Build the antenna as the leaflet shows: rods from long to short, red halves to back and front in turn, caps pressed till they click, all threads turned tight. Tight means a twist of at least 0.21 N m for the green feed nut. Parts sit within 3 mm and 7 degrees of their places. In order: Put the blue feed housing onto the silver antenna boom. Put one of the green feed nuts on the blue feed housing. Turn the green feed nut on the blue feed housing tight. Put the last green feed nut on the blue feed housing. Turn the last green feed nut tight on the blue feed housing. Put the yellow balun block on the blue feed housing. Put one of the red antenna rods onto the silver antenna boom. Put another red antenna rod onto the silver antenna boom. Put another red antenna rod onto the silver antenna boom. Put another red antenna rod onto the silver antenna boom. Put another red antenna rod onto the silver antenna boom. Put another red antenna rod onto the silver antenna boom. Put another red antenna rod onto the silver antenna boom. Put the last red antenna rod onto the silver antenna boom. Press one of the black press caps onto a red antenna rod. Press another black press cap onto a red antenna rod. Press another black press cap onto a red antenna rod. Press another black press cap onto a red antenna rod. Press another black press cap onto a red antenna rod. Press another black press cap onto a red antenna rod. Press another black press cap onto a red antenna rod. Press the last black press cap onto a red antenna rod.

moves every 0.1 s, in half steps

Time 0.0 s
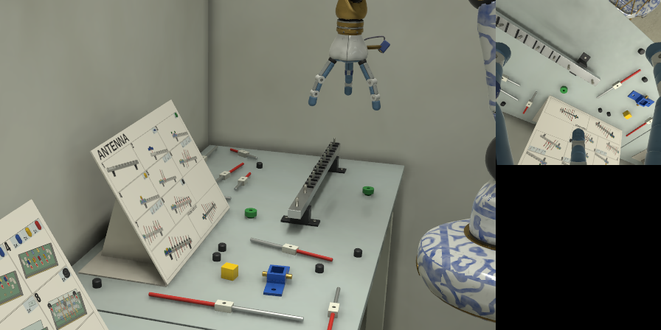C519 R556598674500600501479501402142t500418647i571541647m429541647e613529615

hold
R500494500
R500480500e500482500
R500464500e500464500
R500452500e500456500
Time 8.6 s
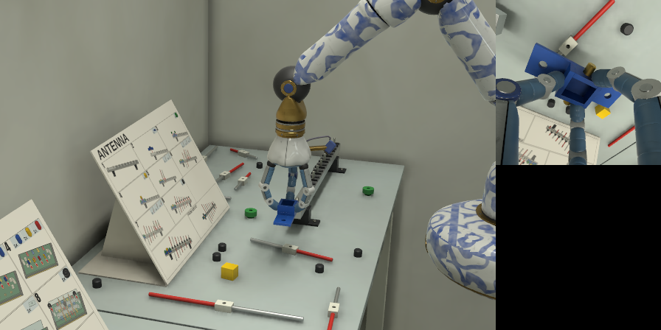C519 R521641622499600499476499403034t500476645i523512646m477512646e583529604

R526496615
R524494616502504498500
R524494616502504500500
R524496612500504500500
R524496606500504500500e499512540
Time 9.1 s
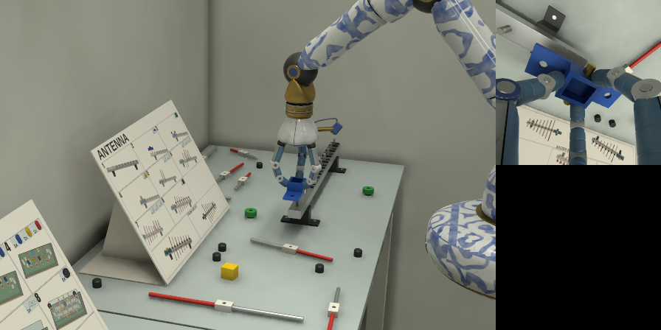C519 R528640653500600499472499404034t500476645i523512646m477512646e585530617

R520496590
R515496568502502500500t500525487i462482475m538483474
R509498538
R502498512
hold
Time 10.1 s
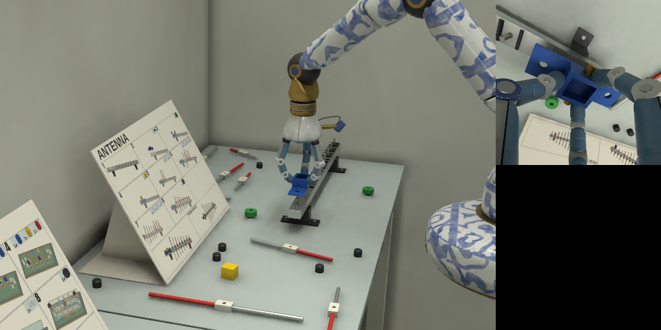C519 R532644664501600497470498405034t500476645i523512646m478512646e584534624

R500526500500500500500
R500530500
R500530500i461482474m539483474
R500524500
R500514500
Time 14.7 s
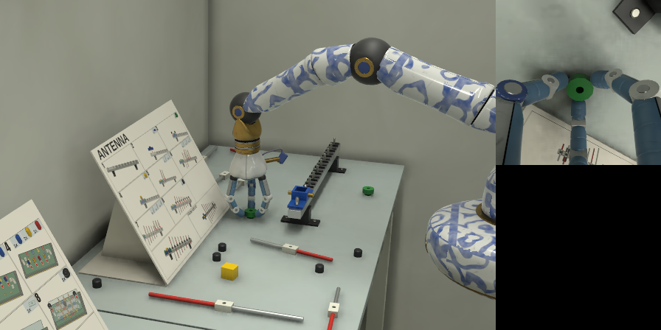C519 R502667672505600502488502401028t500479646i520512647m481511647e562569632

Rt500505500i496497500m504497500
Rt500501500i499499500m501500500
Rt500507496i490494495m510495495
Rt500515492i481489489m519489489
Rt500519489i476485484m524486484
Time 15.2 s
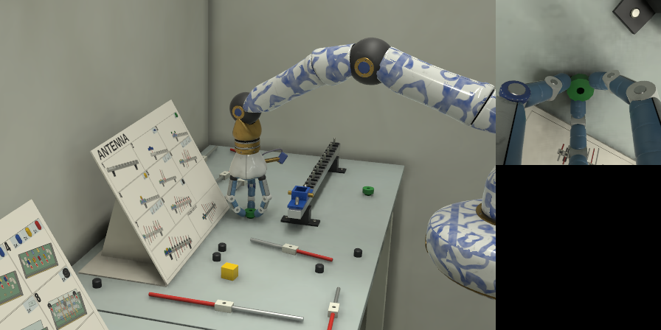C519 R502667672505600502488502401023t500482646i518511646m483509646e562569632

Rt500518491m523487486
R502478498500494502500
R502442496500482502500
R520416484498462500500m523489486
R547408463498438500500
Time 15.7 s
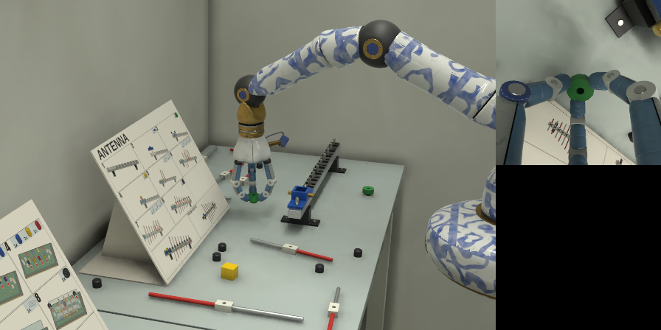C519 R505655669504600502509502400022t500483646i518511646m483509646e565560631

R575418446498424500500
R593438436498420500500
R591460438498428500500
R579474448498444498500
R553484465498464496500
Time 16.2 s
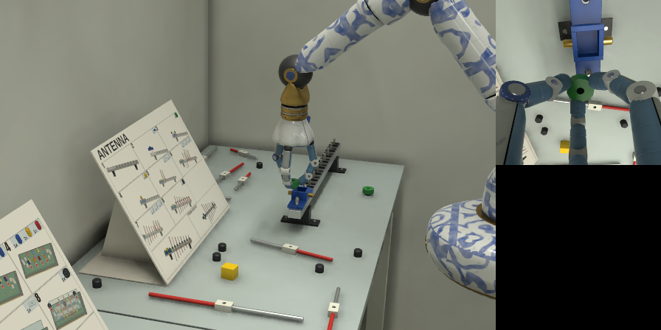C519 R525642655500600504563503422022t500483646i518511646m483509646e585533624

R524494483
R506500496498496498500
hold
hold
R498510500502500498500
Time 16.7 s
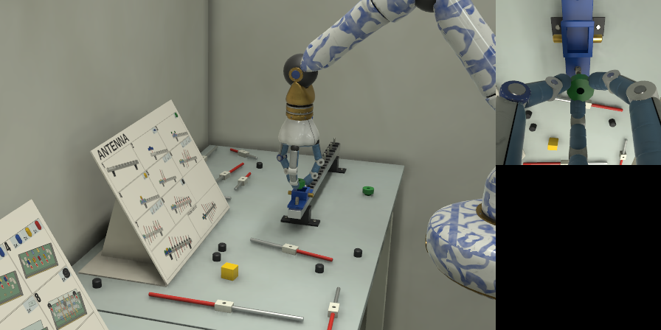C519 R528641653501600503568502427022t500483646i518511646m483509646e588531624

R496520500
R496524500502500498500
R498522500
R500522500
R502524500e488508498
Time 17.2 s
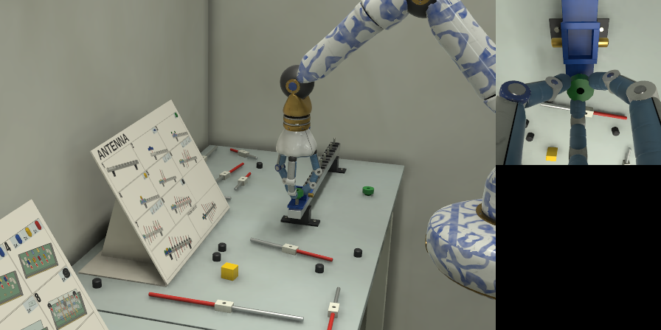C519 R528648653502600505568502427022t500483646i518511646m484509646e584534624

R500520500
R500512500
hold
R500502500
hold
Rm523490487
Rt500513494i482489490m518492491
Rt500504498i494496497m506497497
Rt500499500i501500500m499500500
Rt500499500i501500500
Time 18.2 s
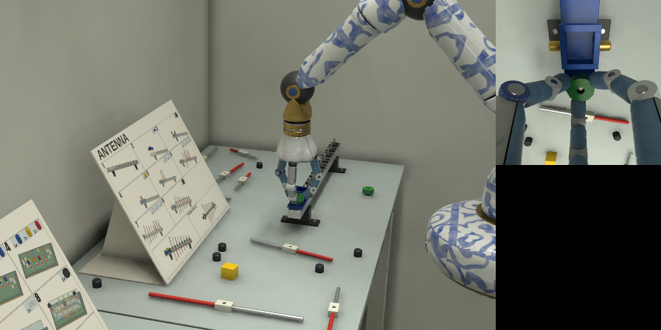C519 R528650653502600505568502427025t500481646i520512646m482510646e583535624

Rt500498500i501501500m499501500
Rt500498500i501501500m498501500
Rt500496500i503501500m497502500
Rt500497500i503501500
Rt500497500i501501500
Rt500498500m499501500
R500498500t500498500m499501500
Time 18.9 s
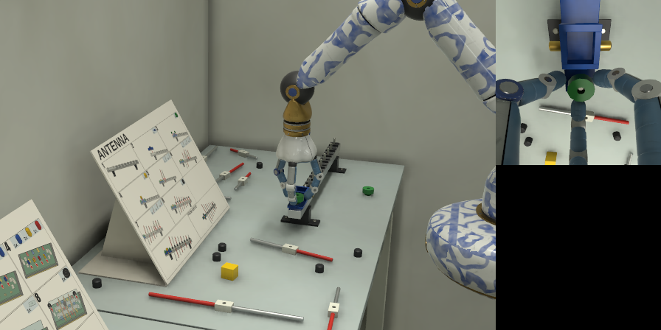C519 R527650653502600505568502427034t500476646i523513647m479512646e582535624

R500488500m499501500
R500478500
R504478500494500502500t500499500
R506486502490500504500
R504494504
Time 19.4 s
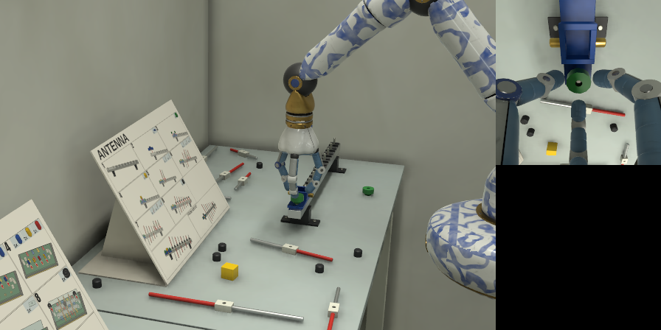C519 R528646653500600501568500427036t500474646i522513647m478513646e585533625

hold
hold
hold
R502498500498478500500t500502500i498498500m501499500
R502496500498460500500t500507500i496497500m503498500e514500522
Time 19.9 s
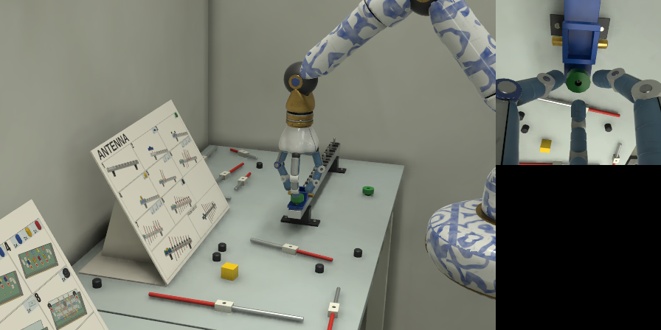C519 R528646653500600500573500432035t500475646i522513647m478513646e586533626

R500496500500470500500t500509500i496497500
Rt500504500i496497500m503498500
R500500498t500503500i496497500m503498500
R502504498i496498500m503498501
R502514500m504498501e500506514
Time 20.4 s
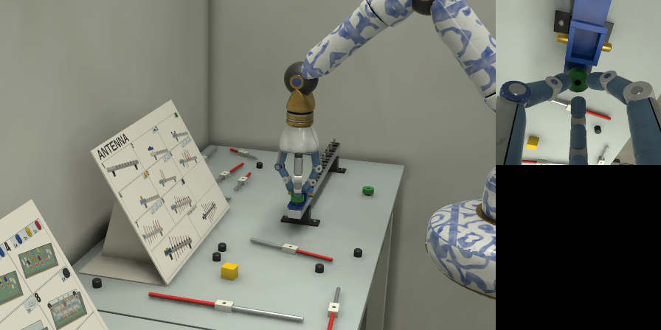C519 R528646653500600500581500442022t500482646i516509647m483510646e587533628

R500522500500508500500t500501500i497499499m502499499e498512520
R498516502500544500500t500506498i491495496m508495496
R500510500500582500500t500500501i498499499m503497499
R500510500500602500500t500503499i494496497m507495497
R500508500500606500500i493496497m508494497
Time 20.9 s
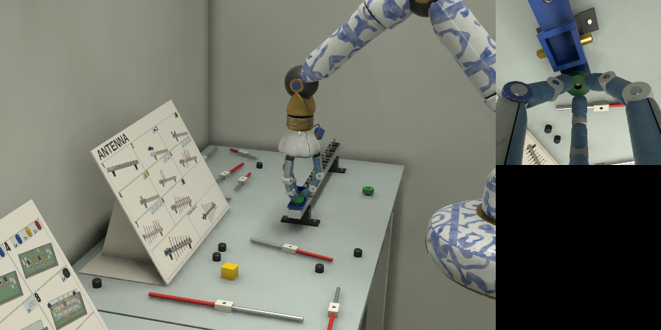C519 R528648653500600500543500410018t500484646i515508646m485510646e586534628

R500508500502608500500
R500508500502608498500t500504498i492496496m508494496
R500508502500606498500t500505498i491495496m509493496
R500510502500606500500t500505498i490496496m509493496
R502508502500606500500t500506498i489495495m510492495e479506468
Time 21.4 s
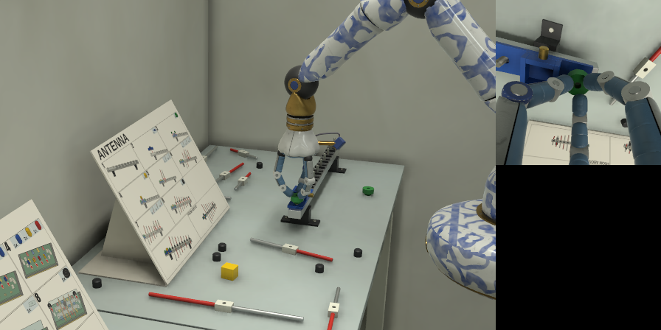C519 R528648653499600500440500420015t500485645i514507646m487510646e583534621

R502508502500606498500
R500508502500606498500
R502508502500606498500i490495495m509493495
R502508500502606498500t500504498i491496496m508493496
R502508500502606500500m507494496
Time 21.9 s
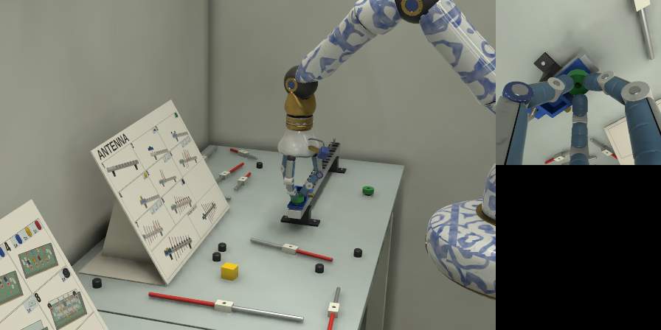C519 R528648653500600500400500506015t500485645i514507646m487510646e578535613

R502508500500606500500i492497497m506494497
R502508500500608500500t500503499
R500508500500608498500
R500508500500606498500t500504498m507494496e477518466
R500508498500606500500e477518464
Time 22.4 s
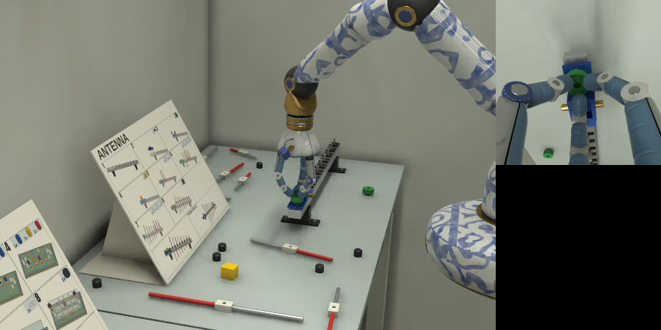C519 R528648654500600500450500587015t500485645i514507646m487509646e574537606

R500508498500606500500
R500506498500606498500
R500506498500606498500i492497496
R498506498500606500500t500505498i491496496m508494496
R498506498500608500500
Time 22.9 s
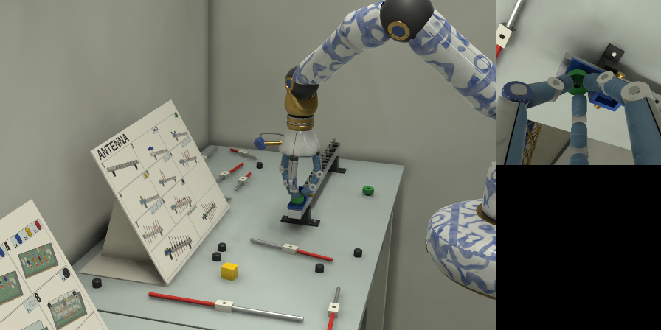C519 R529648654500600500545500589015t500485645i514507646m487509646e570541598

R498506498500608500500
R496506498500606500500e479528466
R496506498500604500500
R496506498500606500500
R496506498500606500500
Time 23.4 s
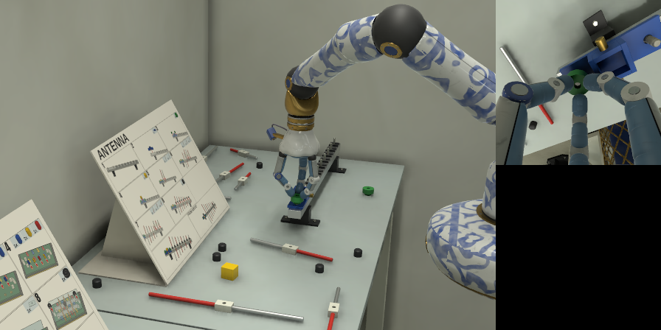C519 R529648653500600500598500521015t500485645i514507646m487510646e565547591

R496504498500606500500t500503498i492496496m507494496
R496504500500606500500i493497497e479536470
R494502500500598500500t500503499
R494492500502562500500t500504499i492496497e492522480
R496480500500524500500t500504498i490496495m508492495e502504488
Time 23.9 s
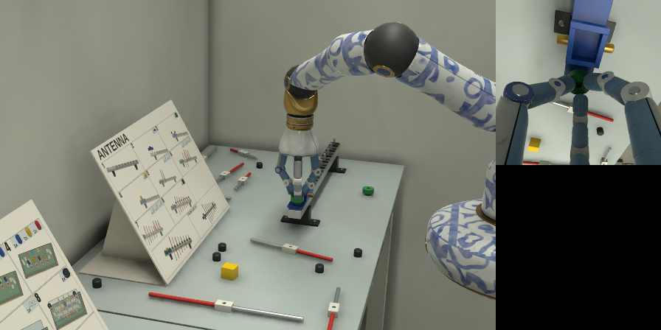C519 R529648653501600500580500440012t500488644i513507646m489508645e562555585

R498480500i491496495
Rt500495503i505503502m495502503
hold
hold
R500502500500456500500
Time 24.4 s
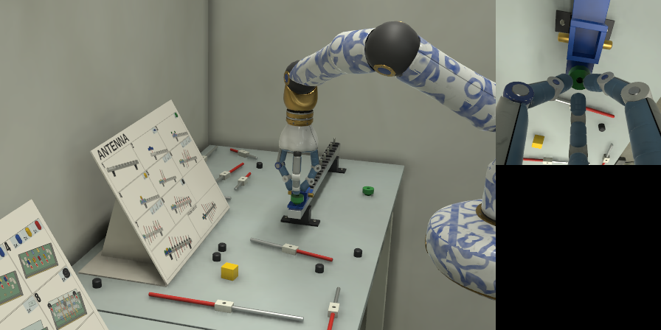C519 R528646653500600500582499442015t500484647i514508646m487508646e562554584

R500502500500412502500
R500500500500398502500
R500500500502396500500e512476518
R500500500502396500500
R500500500500396500500
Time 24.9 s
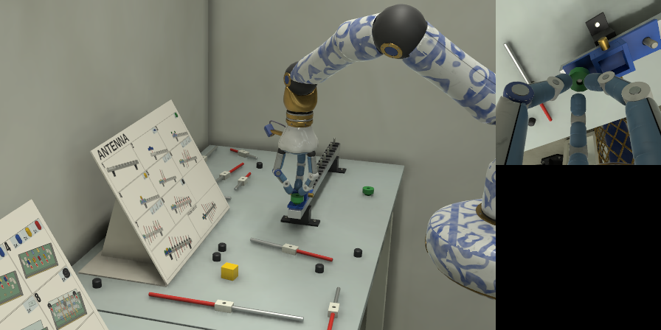C519 R528646653500600500594500534016t500484647i514508646m486508647e566547589

R500498500498396500500
R500498500500394500500e515480524
R500500500500394500500
R502500500500396500500
R502500502498396500500
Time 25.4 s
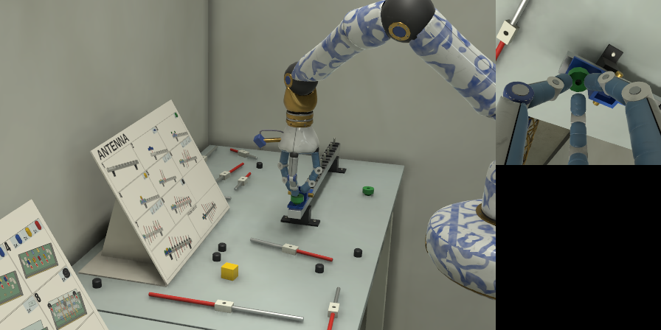C519 R528646653500600500523500597016t500484647i514508646m486508647e570541596

R500500500498396500500
R500500500500396500500e515486524
R500500500500396500500
R500500500498396500500
R500498502498396500500
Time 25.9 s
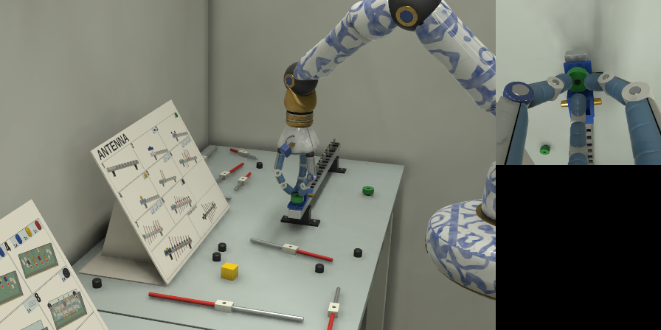C519 R528646653500600500439500579016t500484647i514508646m486508647e575537604

R502498500500396500500
R500500498500396500500e512490522
R500500500498396500500
R500500502498396500500
R502500502500394500500
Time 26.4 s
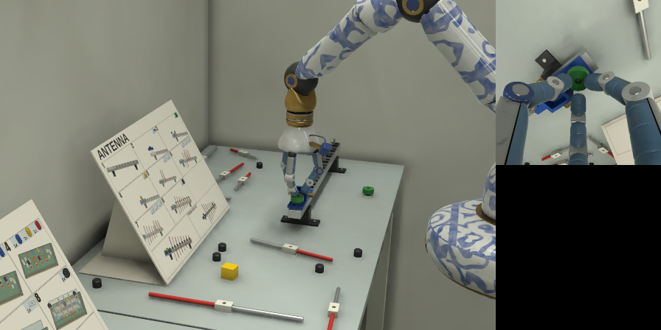C519 R528646653500600500402500483016t500484647i514508646m486508647e579534612

R500500500500394500500
R500500498498396500500
R500500500498396500500e512496522
R502500500500396500500
R500500500500396500500
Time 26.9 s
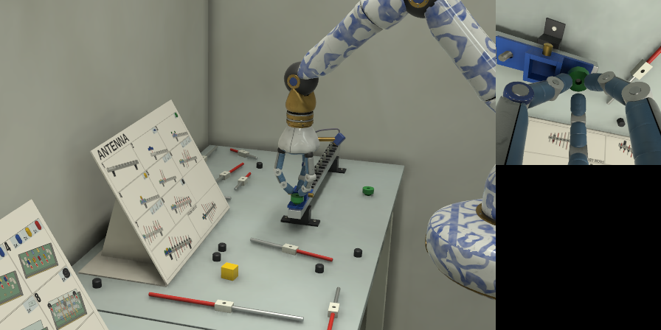C519 R528646653500600500461500408016t500484647i514508646m486508647e582533618

R500500500498396500500
R500500500498396500500
R502500500500396500500
R502500500500396500500
R500500500498396500500
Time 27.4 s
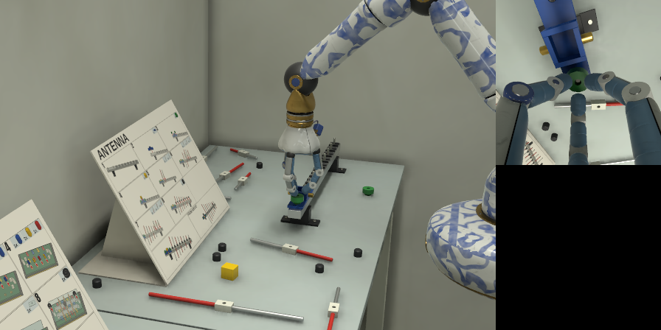C519 R528646653500600500555500416016t500484647i514508646m486508647e586533626

R500502500498402500500
R500514500500440500500
R500522500500486500500
R500518500500540502500
R502514504500584500500m498501502
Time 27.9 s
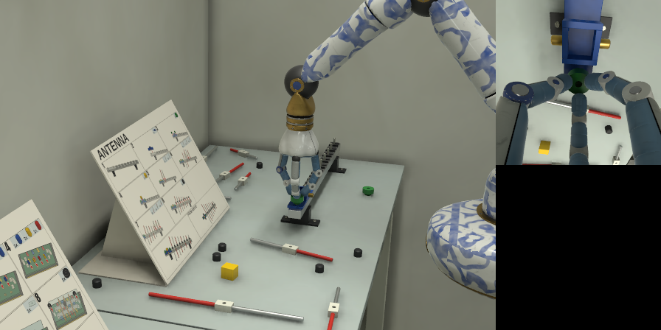C519 R528648653499600500567500426016t500484647i515508646m488508645e587534629

R502514502500604498500m497500502
R502514502502608498500i499501501m497501503
R502512502502610498500t500499500m496501503
R502512502502610498500
R502514502502608498500m495501503
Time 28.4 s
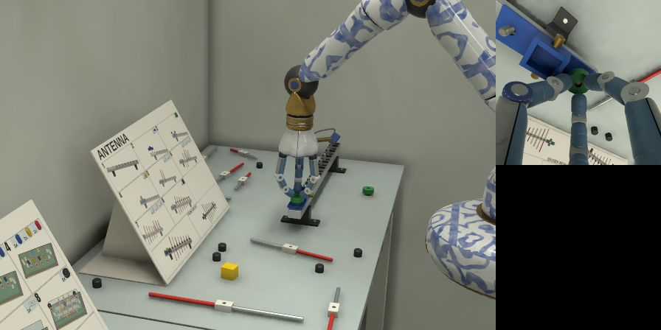C519 R528648653499600500475500403016t500483647i514508647m488508645e583533623

R502514502500606498500
R502512502500608498500m495501504
R502512500500608498500m494501504
R502512500500608498500
R502512500500608498500i500502500
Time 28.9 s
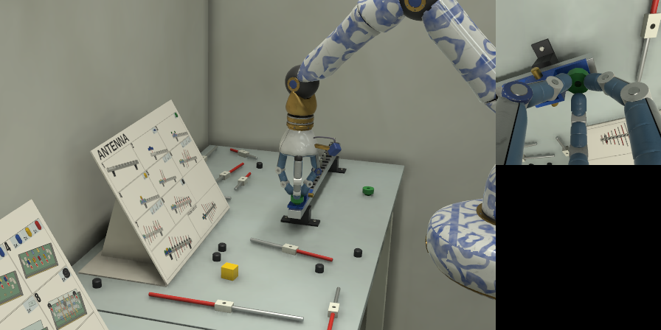C519 R528648653499600500406499467016t500483647i514508647m488508645e580534616

R502512500500608498500m493501504
R502512500500608498500t500501500m492502505e475514467
R502512498500608498500
R500512498500608498500m491502505
R500512498498608498500i500499500
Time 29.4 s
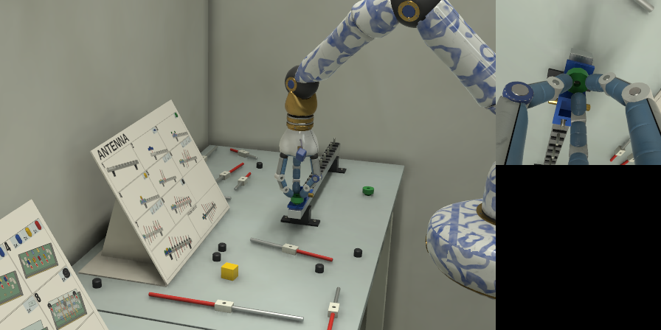C519 R528648654499600501420499560016t500484647i514509647m488507646e576536608

R502512498498608498500m490503505
R500512498498608500500
R500512496498608500500m489503505
R500512496498608500500m489504505e477524468
R498512498498608500500
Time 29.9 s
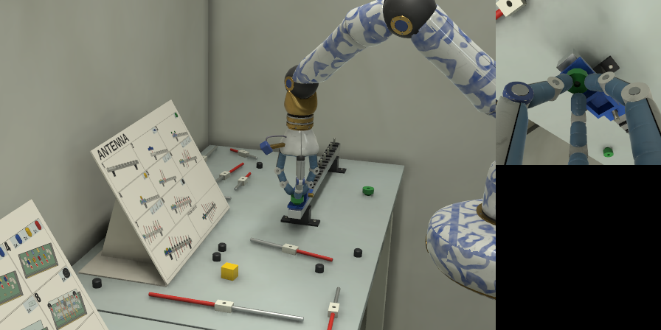C519 R528648654500600500497500600016t500484647i514509647m487508646e571540600

R498512498500608500500
R498512498500608500500m489503504
R498512496500606502500
R498512498500606502500m489503504
R498510498500608502500e479528472
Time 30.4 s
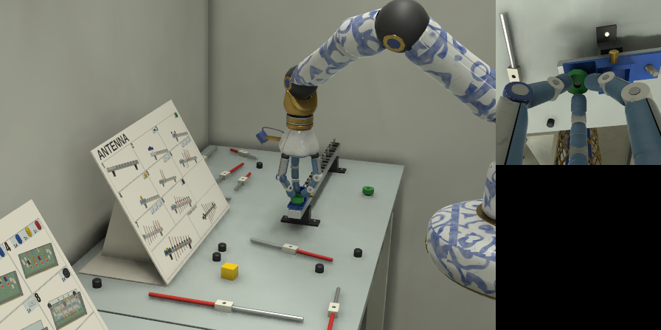C519 R529648654501600500581499558016t500484647i514508647m486508646e567545593

R496510498500608502500e479530470
R496510496500608502500m489503505e481530474
R498510498500608502500e483530476
R496510498500608502500m488502505e483534472
R496508498502600500500e481538470
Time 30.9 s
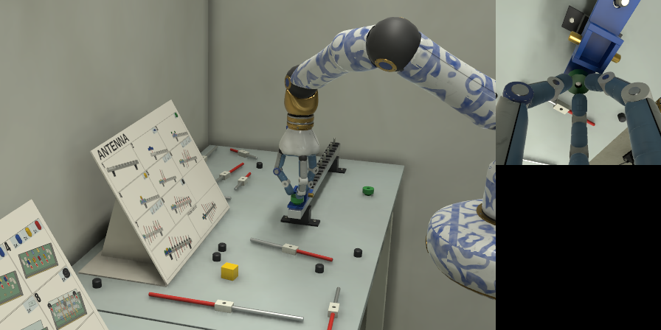C519 R529648653500600499589500455017t500484647i514508647m487509647e563553587

R496496498502564500500m488501504e490522478
R496486498m487501504
R498486500m499500500
Rm508499497
R498498500500502500500m509498497
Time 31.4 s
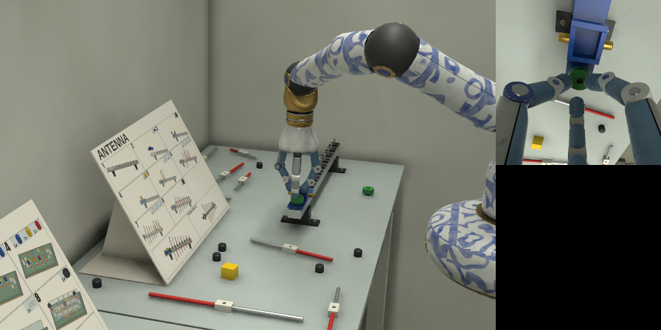C519 R528646653500600500579500439020t500484647i514508647m481509649e562554584

Rm507499497
hold
R500500500500492500500
R500500500500456500500
R502500500500418500500
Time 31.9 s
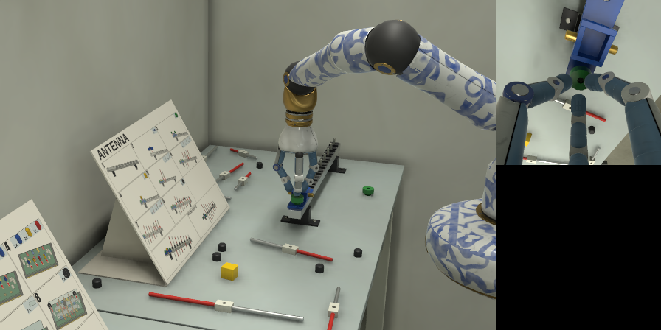C519 R528646653500600500591500458017t500484647i514508647m486509646e562553585

R502500500500400500500
R500500500500396500500e514476520
R500500500500394500500
R502500500500396500500
R502500500500396500500e515476524
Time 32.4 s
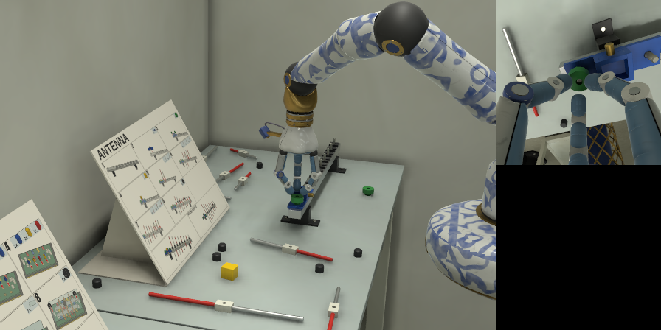C519 R528646653500600500585500552017t500484647i514508647m486509646e566546590

R500500500498396500500
R500500500498396500500
R500500502500394502500
R500500500500396502500e515482524
R500500500500396500500
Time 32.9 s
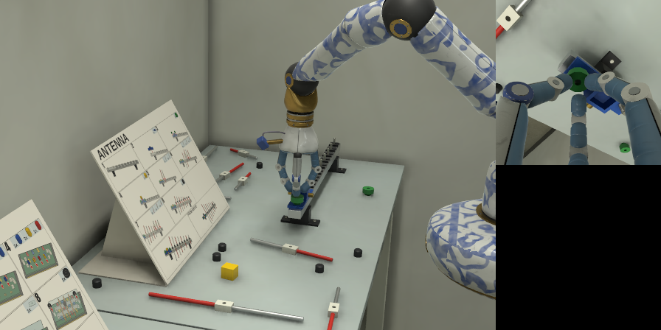C519 R528646653500600500503500600017t500484647i514508647m486509646e571540598

R502500500500396500500
R502498502500396500500
R502500500500396500500
R500500500498396500500
R500500500498396498500e513492524
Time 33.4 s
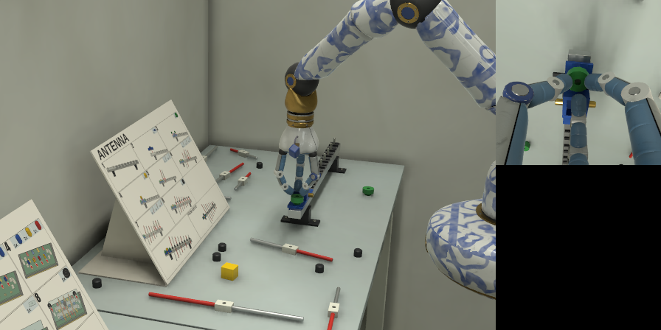C519 R528646653500600500419500558017t500484647i514508647m486509646e575536606

R500500500500396500500
R500500500500396500500
R502498502500394500500
R500500500500396500500
R500500500498396500500
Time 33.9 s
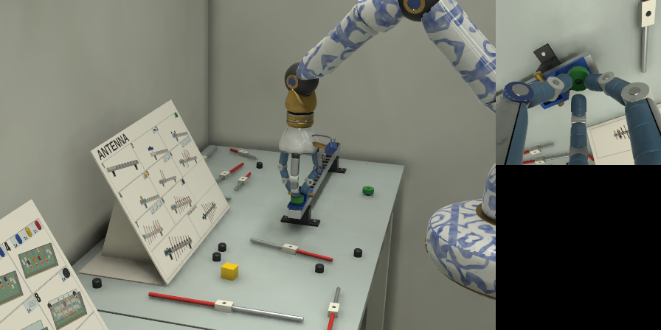C519 R528646653500600500407500464017t500484647i514508647m486509646e579534613

R500500500498396500500
R500500500500396500500e510496520
R502500500500396500500
R500500500500396500500
R500500500500396500500
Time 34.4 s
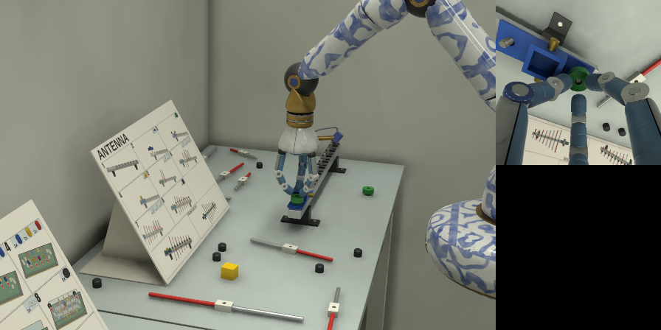C519 R528646653500600500479500402017t500484647i514508647m486509646e583533619

R500500500498396500500
R502500500498396500500
R502500502500396500500
R500500500500396500500e510500520
R500502498498402500500
